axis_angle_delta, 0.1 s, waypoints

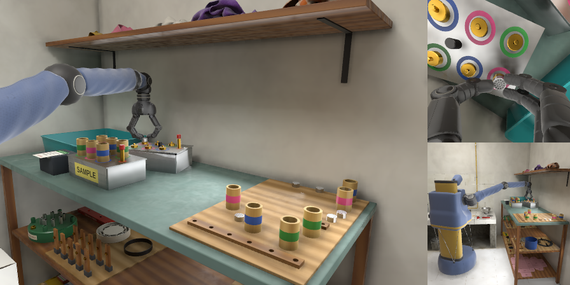R 853 -945 111, -1 -1 -100, 53 85 -1, 16, tips 0 -20 159, 15 18 160, -15 19 160. Base. Camera -522 -526 372, 85 -49 -19, -50 -87 2

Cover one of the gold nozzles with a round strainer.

position: -0.1 0.1 -0.3; rotation: -0.39 -0.92 -0.05 0.4; gripper: 1.2; thumb: 0.0 0.3 -0.2; index: 0.0 -0.2 -0.1; middle: 0.0 -0.2 -0.1
base: 0.0 0.0 0.0
